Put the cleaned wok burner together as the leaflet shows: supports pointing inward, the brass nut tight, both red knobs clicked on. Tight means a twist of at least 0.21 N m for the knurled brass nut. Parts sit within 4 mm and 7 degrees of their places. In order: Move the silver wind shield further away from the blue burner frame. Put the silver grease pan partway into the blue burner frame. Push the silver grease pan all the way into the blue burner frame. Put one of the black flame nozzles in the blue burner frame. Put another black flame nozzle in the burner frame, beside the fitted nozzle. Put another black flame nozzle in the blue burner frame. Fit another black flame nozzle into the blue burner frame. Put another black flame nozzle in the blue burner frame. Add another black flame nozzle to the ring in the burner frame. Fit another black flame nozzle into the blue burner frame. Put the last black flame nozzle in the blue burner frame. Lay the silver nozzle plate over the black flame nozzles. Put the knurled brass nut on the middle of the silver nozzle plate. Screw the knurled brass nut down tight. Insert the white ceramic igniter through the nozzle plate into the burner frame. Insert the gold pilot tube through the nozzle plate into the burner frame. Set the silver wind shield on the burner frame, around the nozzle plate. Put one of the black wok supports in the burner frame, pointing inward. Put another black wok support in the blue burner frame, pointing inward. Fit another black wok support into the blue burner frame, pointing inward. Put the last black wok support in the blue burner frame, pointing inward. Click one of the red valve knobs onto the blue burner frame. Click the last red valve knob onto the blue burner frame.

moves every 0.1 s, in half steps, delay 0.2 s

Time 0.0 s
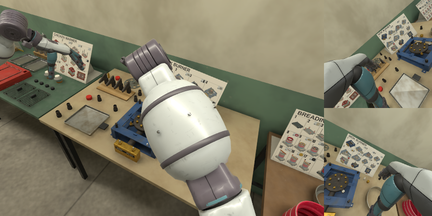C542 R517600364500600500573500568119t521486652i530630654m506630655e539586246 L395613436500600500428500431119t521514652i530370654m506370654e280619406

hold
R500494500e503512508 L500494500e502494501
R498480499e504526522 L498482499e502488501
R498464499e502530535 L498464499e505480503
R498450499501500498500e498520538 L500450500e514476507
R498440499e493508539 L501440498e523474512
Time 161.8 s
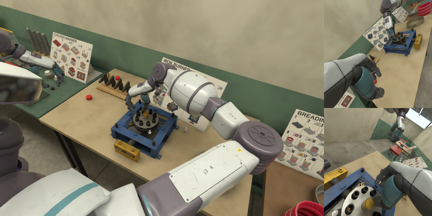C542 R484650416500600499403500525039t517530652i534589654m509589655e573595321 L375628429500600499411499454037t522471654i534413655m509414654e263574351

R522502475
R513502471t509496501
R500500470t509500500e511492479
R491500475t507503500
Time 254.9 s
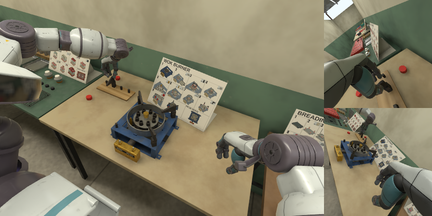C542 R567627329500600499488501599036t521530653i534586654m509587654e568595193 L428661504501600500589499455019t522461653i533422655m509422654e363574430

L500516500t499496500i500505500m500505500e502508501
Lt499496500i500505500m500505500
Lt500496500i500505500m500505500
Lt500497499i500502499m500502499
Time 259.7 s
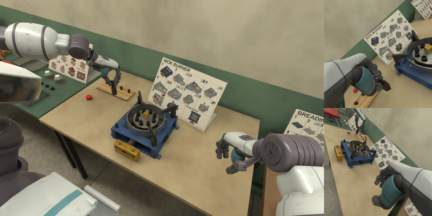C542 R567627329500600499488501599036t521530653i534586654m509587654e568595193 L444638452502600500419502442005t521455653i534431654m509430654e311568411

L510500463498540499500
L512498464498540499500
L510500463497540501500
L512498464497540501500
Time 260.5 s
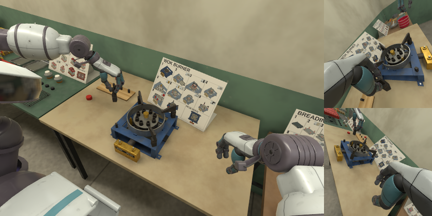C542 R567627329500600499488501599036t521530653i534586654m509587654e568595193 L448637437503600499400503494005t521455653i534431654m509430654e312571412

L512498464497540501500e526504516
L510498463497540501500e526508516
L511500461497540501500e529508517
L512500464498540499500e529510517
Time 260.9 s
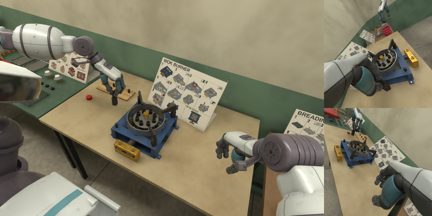C542 R567627329500600499488501599036t521530653i534586654m509587654e568594193 L450637429502600498403503522005t521455653i534431654m509430654e316573414

L512496464498540499500e529508517
L510500463497540501500e537508519
L513496462497540501500e535502518
L511500461497540501500
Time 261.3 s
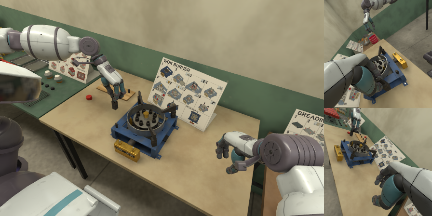C542 R567627329500600499488501599036t521530653i534586654m509587654e568595194 L452637422502600497413504549005t521455653i534431654m509430654e321575417

L513496462499540502500
L510500463499540502500
L512498464499540502500e543500518
L510500463497540501500e547500518
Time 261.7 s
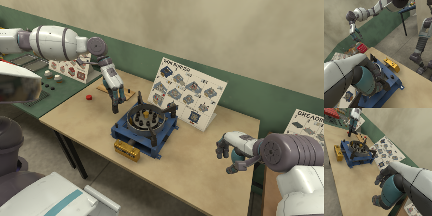C542 R567627329500600499488501599036t521530653i534586654m509587654e568595194 L455637414501600496430504571005t521455653i534431654m509430654e329576421

L513498462497540501500e547500518
L513500462500538500500e548502516
L510500467500534500500e544500514
L508500472499528502500e537500510
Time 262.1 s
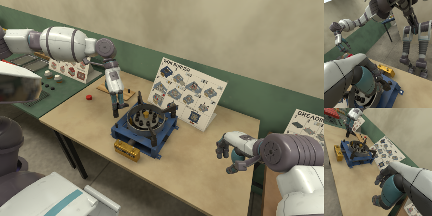C542 R567627329500600499488501599036t521530653i534586654m509587654e568595194 L457637406500600495452505588005t521455653i534431654m509430654e338576425

L504498484499518502500e521500507
Le510498503
hold
hold
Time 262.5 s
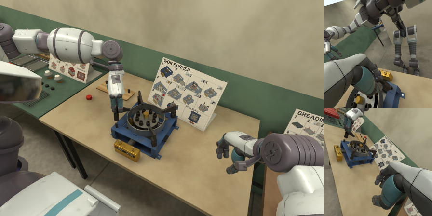C542 R567627329500600499488501599036t521530653i534586654m509587654e568594193 L458637402499600495468504595005t521455653i534431654m509430654e345576427

hold
L505504491500502500500
L507508483t503482494
L504508484500502500500
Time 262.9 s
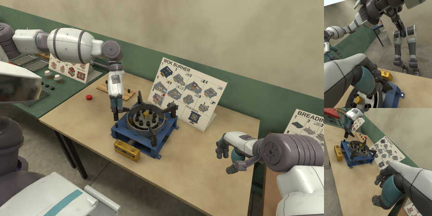C542 R567627329500600499488501599036t521530653i534586654m509587654e568595193 L458637402499600495468505595005t521455653i534431654m509430654e345576427

hold
hold
hold
L498498499501500498500
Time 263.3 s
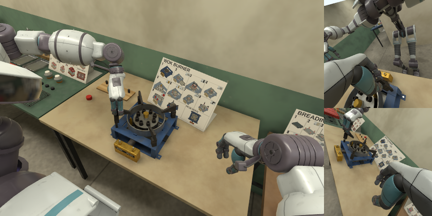C542 R567627329500600499488501599036t521530653i534586654m509587654e568595193 L459639399499600495469504595005t521455653i534431654m509430654e346577427

L495502497502498496500
L491504495505496496500
L489504494505494496500
L493506496
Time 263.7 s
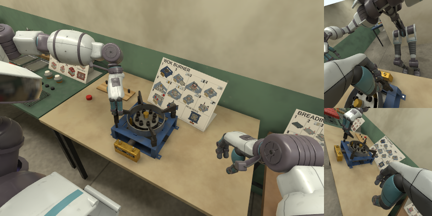C542 R567627329500600499488501599036t521530653i534586654m509587654e568595193 L458639399500600496468504595005t521455653i534431654m509430654e345577427

L496508498
L500512500
L502510501
L500510500
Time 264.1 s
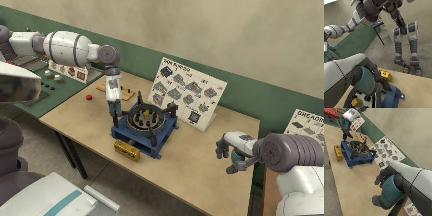C542 R567627329500600499488501599036t521530653i534586654m509587654e567595193 L457641399502600498466503594005t521455653i534431654m509430654e342578426

L501510498501500498500e500500500
L499510497e498496499
L500510500
L500508500
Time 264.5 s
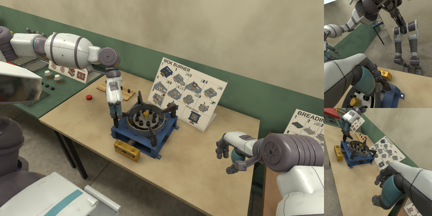C542 R567627329500600499488501599036t521530653i534586654m509587654e568595194 L457644399502600498466503594005t521455653i534431654m509430654e342579426

L500512500
L500510500
L500510500
L500510500
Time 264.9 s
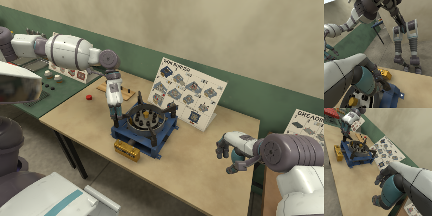C542 R567627329500600499488501599036t521530653i534586654m509587654e568595194 L457646399502600498466503594005t521455653i534431654m509430654e342580426

L498510499
L498510499
L500508500
L500504500
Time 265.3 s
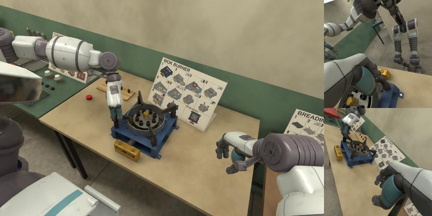C542 R567627329500600499488501599036t521530653i534586654m509587654e568595194 L457649399503600498466503594005t521455653i534431654m509430654e342581426

hold
L500504500
hold
L500506500t503486495i498507497m500506497
L500504500t501495499i499502499m500502499
Lt500501500i500499500m500499500
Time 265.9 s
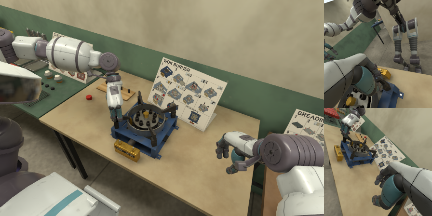C542 R567627329500600499488501599036t521530653i534586654m509587654e568595194 L457649399503600498466503594005t522455653i534430654m509430654e342581426

hold
Lt500501500i500499500m500499500
Li500499500m500499500
Lt500502500i500497500m500497500
Lt500507500i500493500m500493500
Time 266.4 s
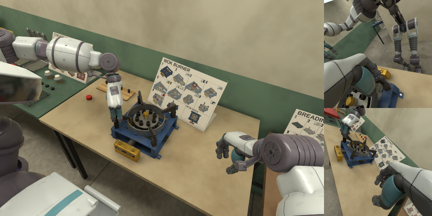C542 R567627329500600499488501599036t521530653i534586654m509587654e568595193 L457649399503600498466503594009t521457653i534429654m509428655e342582426

L500496500t500510500i500490500m500490500
L500484500t500511500i500488500m500489500
L496466503t500511500i500488500m500489500e499482497
L487450511500496500500t500511500i500489500m500489500e480472492
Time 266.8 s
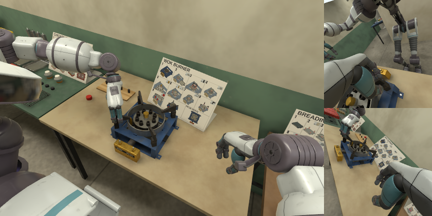C542 R567627329500600499488501599036t521530653i534586654m509587654e568595194 L457649399503600498466503594025t521465653i534420654m509419654e342582426

L471442521500490500500t500510500i500490500m500491500
L439456527500482500500t500506500i500494500m500494500
Re501500498 L408478529499476502500e393500458
L396494536499472502500e383508448
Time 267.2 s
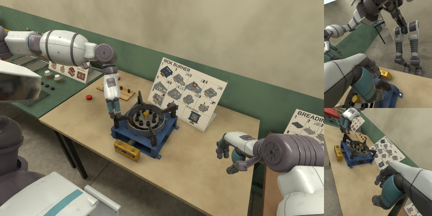C542 R567627329500600499488501599036t521530653i534586654m509587654e567594193 L454639401503600498462503592051t521478653i534406654m509406654e338577425

L400496545499472502500e389510444
L417498565501472503500e412512452
Re501504503 L436502584501472503500e438508463
L454504598501472503500e463506476
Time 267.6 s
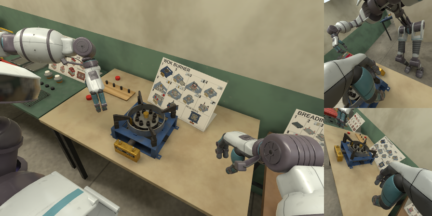C542 R567627329500600499488501599036t521530653i534586654m509587654e567594193 L434637409503600498445503584054t521479653i534405654m509405655e316578415

L464506603501472503500e478508486
L468508605501472503500e487506491
L465520601502472501500e489506492
L459534596502472501500e487508491
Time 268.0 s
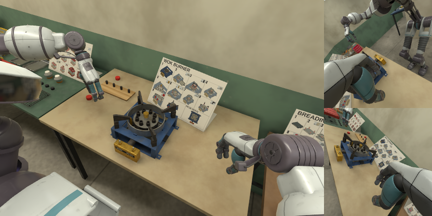C542 R567627329500600499488501599036t521530653i534586654m509587654e567595193 L424638429502600499430502571054t521479653i534405654m509405655e307580409

L456544590502472501500
L451556581502472501500
L449564572502472501500
L445570566502472501500
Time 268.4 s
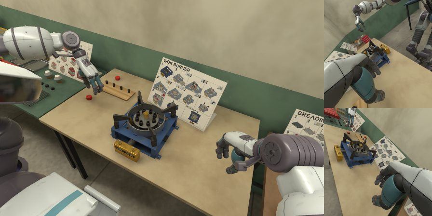C542 R567627329500600499488501599036t521530653i534586654m509587654e568595193 L416645447502600498417502556054t521479653i534405654m509405655e304582408

L446572564502472501500e481516485
L447572563502472501500e484512487
L447570563502472501500
L453566555502474501500
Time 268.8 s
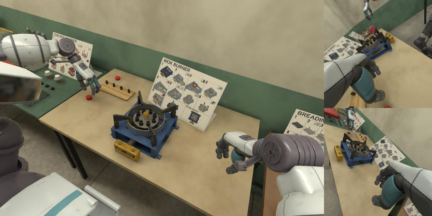C542 R567627329500600499488501599036t521530653i534586654m509587654e568595194 L405659461501600498408502538054t521479653i534405654m509405655e300587405

L461560545502480501500
L475546530502488501500
L485536519
L495520509502498501500
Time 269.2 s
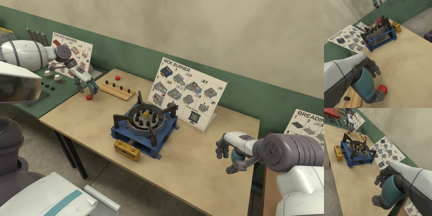C542 R567627329500600499488501599036t521530653i534586654m509587654e568595193 L396672472501600498403501523054t521479653i534405654m509405655e299590404

hold
hold
hold
hold
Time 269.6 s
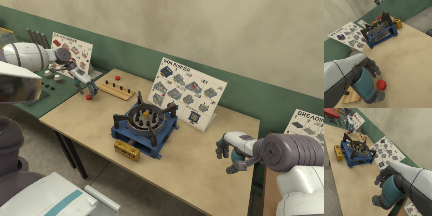C542 R567627329500600499488501599036t521530653i534586654m509587654e568595194 L395675473501600499402501521054t521479653i534405654m509405655e299592404

L504510500t500494500i500503500m500504500
L506520501t500493500i500505500m500505500
L506532501m500505500e510500507
L502532501t500496500i500504500m500505500e508504506
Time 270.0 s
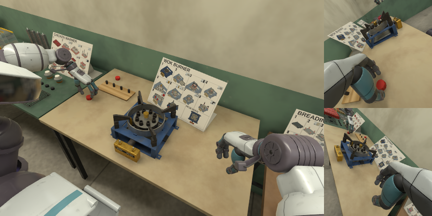C542 R567627329500600499488501599036t521530653i534586654m509587654e568595194 L395676473500600499402501521049t521476653i534406654m509407655e299592404

L499522502t500496500i500504500m500505500e502506501
L498510499i500504500m500505500e500504500
Lt500496500i500504500m500505500
Lt500496500i500504500m500505500
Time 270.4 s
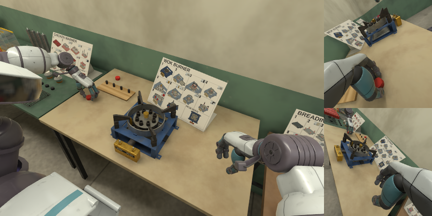C542 R567627329500600499488501599036t521530653i534586654m509587654e568595194 L395682474500600499402501521037t521471653i534412654m509413655e301593405

Lt500501500i500504500m500501500
Li500504500
Li500504500
Li500504500
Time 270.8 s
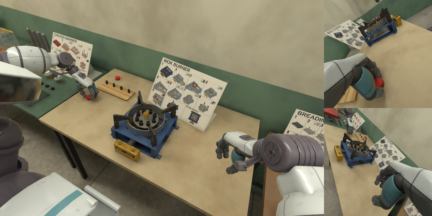C542 R567627329500600499488501599036t521530653i534586654m509587654e568595194 L395681473500600499402501521033t521470654i534417654m509416655e301593405

Lt500497500i499500500m500501500
Lt501489498i499502499m500504498
Lt501485497i499504499m500506498
Li499506499m500506498
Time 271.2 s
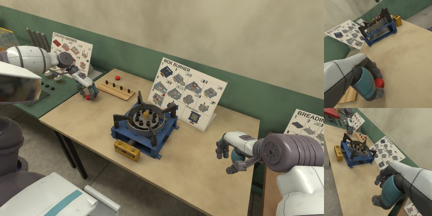C542 R567627329500600499488501599036t521530653i534586654m509587654e568595194 L395681473500600499402501521032t521470654i534419655m509416655e301593405

Lt501485497i499508498m499508498
Lt502483496i499509497m499509497
Lt502481495i499510497m499510497
Lt502480495m500510497
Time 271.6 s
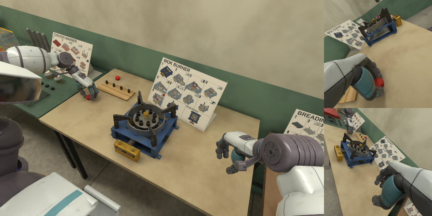C542 R567627329500600499488501599036t521530653i534586654m509587654e568595194 L395681473500600499402501521029t521468653i533419655m509417654e301593405

hold
hold
L504484493t502479494i499510497m500511496
L510466485500502500500
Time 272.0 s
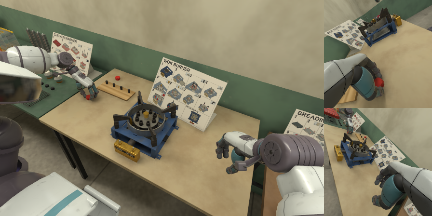C542 R567627329500600499488501599036t521530653i534586654m509587654e568595194 L395681474500600499402501521029t521468653i534420654m509418655e301593405

L523448469500506500500
L533438454500512500500
L543430439500516500500
L547430427500518500500t502478494i498511497e494476495
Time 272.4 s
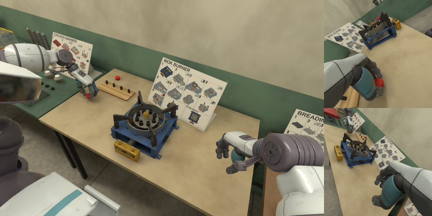C542 R567627329500600499488501599036t521530653i534586654m509587654e568595194 L398674469500600499403501524028t521468653i534420654m509418654e299592404

L548436417500520500500t502475493i498512497m499513495
L545444409500520500500t503474492
L537460400497520501500
L530472394497518501500
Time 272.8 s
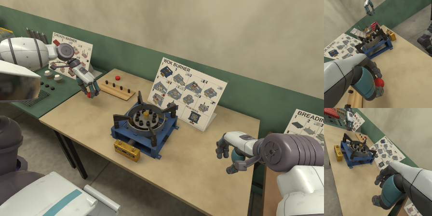C542 R567627329500600499488501599036t521530653i534586654m509587654e567594193 L408661454500600500407500536028t521467653i534420654m509418654e298587403

L524486389498518499500e486494488
L522494385498520499500
L518498383498520499500
L518498383498520499500
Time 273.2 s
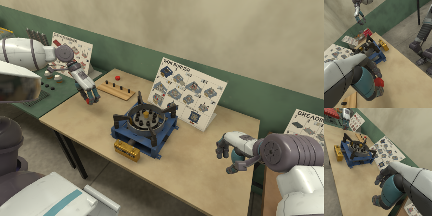C542 R567627329500600499488501599036t521530653i534586654m509587654e568594193 L414656432500600501412500548028t521467653i534420655m509418654e295586400

L517500385496520498500
L519500386496520500500e501496503
L523500386497518501500e509492509
L533500389498518499500e527492521
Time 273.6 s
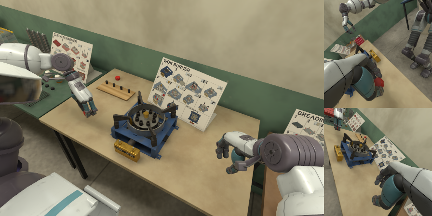C542 R567627329500600499488501599036t521530653i534586654m509587654e568595194 L417655409500600500420500560028t521467653i534420655m509418654e293587398

L553502399498520499500e546492542
L574500414498520499500e578490563
L594500436498520499500e606488578
L608498457498520499500t503475493i497513496e627486582
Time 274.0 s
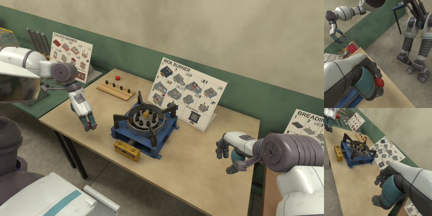C542 R567627329500600499488501599036t521530653i534586654m509587654e568594194 L425655388500600500429500570028t521467653i534420655m509418654e298585403

L616500472498518499500e640488577
L617500480498518499500e643488568
L603500484498516499500e629492551
L588504487499514497500e605498537
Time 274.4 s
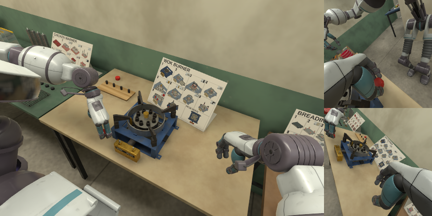C542 R567627329500600499488501599036t521530653i534586654m509587654e568594194 L447655379499600500439500579028t521467653i533420655m509418654e322582419

L564508490499510497500
L539512494
L519508499
hold
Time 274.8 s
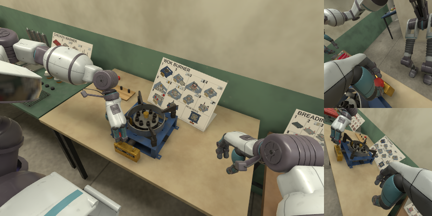C542 R567627329500600499488501599036t521530653i534586654m509587654e568594194 L463656376499600499446500584028t521467653i533420655m509418654e345581427

L500500500
hold
hold
L498502499
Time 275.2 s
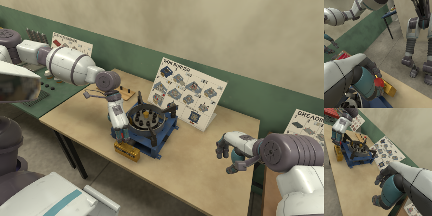C542 R567627329500600499488501599036t521530653i534586654m509587654e568594193 L464657376499600499446501584028t521467653i533420655m509418654e348582428

L496504495
L492506494
L494508495
L496510498
L500512500
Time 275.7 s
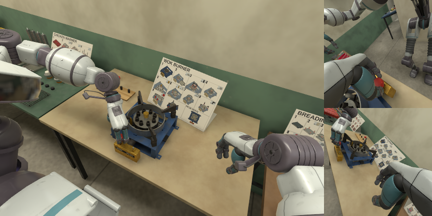C542 R567627329500600499488501599036t521530653i534586654m509587654e567594193 L463658376500600499446501584028t521467653i533420655m509418654e347583428

L500512500
L500512500
L500512500
L500512500
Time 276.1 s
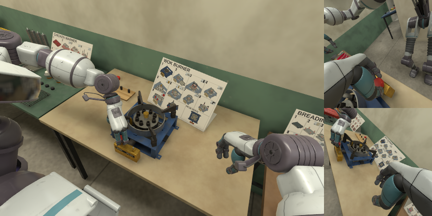C542 R567627329500600499488501599036t521530653i534586654m509587654e567594193 L463660375500600499446501584028t521467653i533420655m509418654e347584428

L500512500e502498501
L500512500
L500508500
hold
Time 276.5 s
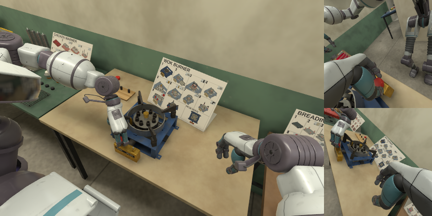C542 R567627329500600499488501599036t521530653i534586654m509587654e567594193 L463662375500600499446501584028t521467653i533420655m509418654e347585428

hold
L500510500
L500516500
L500520500
L500522500
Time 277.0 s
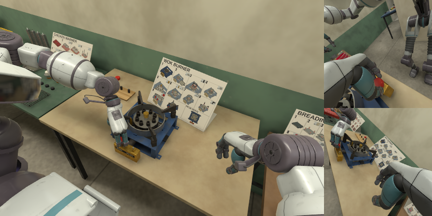C542 R567627329500600499488501599036t521530653i534586654m509587654e568595193 L463663375500600499446501584028t521468653i533420654m509418654e348585428

L500524500
hold
L499522502
hold
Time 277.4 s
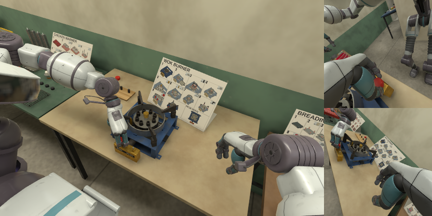C542 R567627329500600499488501599036t521530653i534586654m509587654e568595193 L463664375500600499446501584028t521468653i533421654m509419653e348585428

L499514502
L499508502
L499502502
L499496502
L500496500
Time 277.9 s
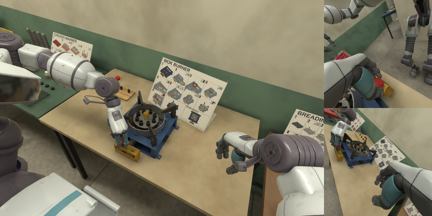C542 R567627329500600499488501599036t521530653i534586654m509587654e568595193 L463664375500600499446501584028t521468653i533421654m509419653e348586428

L500496500
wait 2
Lt501486497i499506498m500506498
L500494500t499500500i500501500m500501500
Lt500501500i500499500m500499500
hold
Lt500500499i500499500m500499500
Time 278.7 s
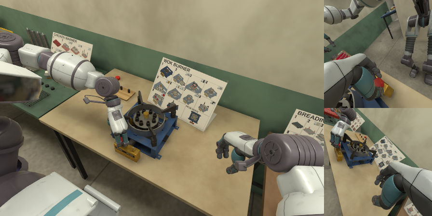C542 R567627329500600499488501599036t521530653i534586654m509587654e568595193 L463663375500600499446501584030t521469653i533420654m509418654e347586428

Lt500501500i500499500
Lt500504500i500495500m500495500
L500498500t500508500i500490500m500491500
L499484502t500509500i500488500m500489500e498486499
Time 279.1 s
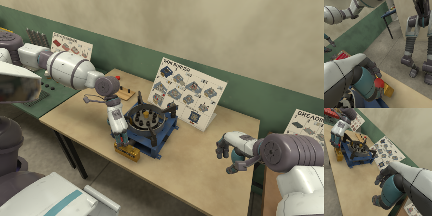C542 R567627329500600499488501599036t521530653i534586654m509587654e568595193 L463662375500600499446501584034t521471653i533418655m509416655e347585428

L495468509500498500500t500506500m500493500e488478496
L477460526500490500500t500502500e457478487
L455464544500478500500e421486475
L425476553500468500500e386492459
